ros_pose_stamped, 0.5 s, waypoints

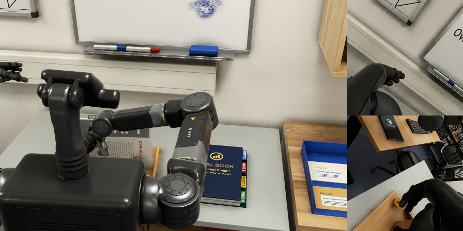R 379 141 963, 20 7 -98, -32 95 0, 33, tips 15 23 125, 24 71 125, 6 71 126, -10 41 66, -21 39 60. L 528 341 1252, 50 -81 -30, -85 -52 -1, 96, tips 15 12 123, 21 -106 124, 4 -106 125, -13 -107 122, -28 -104 102. Base. Camera -687 -277 1823, 86 8 -50, 9 -100 -1
right_pose: {position: {x: 0.3792, y: 0.1406, z: 0.9626}, orientation: {x: -0.160, y: 0.981, z: 0.018, w: 0.104}}
right_gripper: {position: 0.0334}
right_thumb: {thumb_x: 0.0151, thumb_y: 0.0226, thumb_z: 0.1246}
right_index: {index_x: 0.0239, index_y: 0.0710, index_z: 0.1252}
right_middle: {middle_x: 0.0063, middle_y: 0.0711, middle_z: 0.1255}
right_ring: {ring_x: -0.0097, ring_y: 0.0405, ring_z: 0.0660}
right_little: {little_x: -0.0214, little_y: 0.0391, little_z: 0.0597}
left_pose: {position: {x: 0.5276, y: 0.3413, z: 1.2523}, orientation: {x: 0.701, y: -0.397, z: 0.518, w: 0.286}}
left_gripper: {position: 0.0960}
left_thumb: {thumb_x: 0.0150, thumb_y: 0.0120, thumb_z: 0.1231}
left_index: {index_x: 0.0211, index_y: -0.1057, index_z: 0.1242}
left_middle: {middle_x: 0.0040, middle_y: -0.1062, middle_z: 0.1253}
left_ring: {ring_x: -0.0126, ring_y: -0.1069, ring_z: 0.1215}
left_little: {little_x: -0.0281, little_y: -0.1044, little_z: 0.1022}
base: {forward: 0.0000, left: 0.0000, turn_left: 0.000}

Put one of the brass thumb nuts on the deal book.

right_pose: {position: {x: 0.4077, y: 0.1093, z: 0.9786}, orientation: {x: -0.044, y: 0.996, z: 0.006, w: 0.082}}
right_thumb: {thumb_x: 0.0151, thumb_y: 0.0223, thumb_z: 0.1246}
right_ring: {ring_x: -0.0097, ring_y: 0.0406, ring_z: 0.0661}
right_little: {little_x: -0.0212, little_y: 0.0391, little_z: 0.0598}
left_pose: {position: {x: 0.5275, y: 0.3413, z: 1.2511}, orientation: {x: 0.701, y: -0.398, z: 0.518, w: 0.286}}
base: {forward: 0.0000, left: -0.0002, turn_left: 0.000}
